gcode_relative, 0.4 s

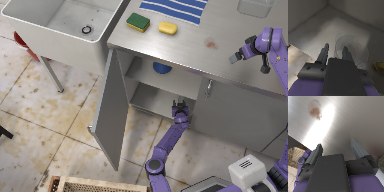R 534 -259 923, 39 0 -92, 0 -100 0, 94. L 704 -91 318, 77 -33 -54, -39 -92 0, 46. Camera 43 327 1877, 45 -14 -88, -38 -92 -5

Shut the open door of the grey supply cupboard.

T2 G91 G1 X-40.1 Y53.2 Z36.0 A-0.1 B-0.1 C-7.0 S46.1
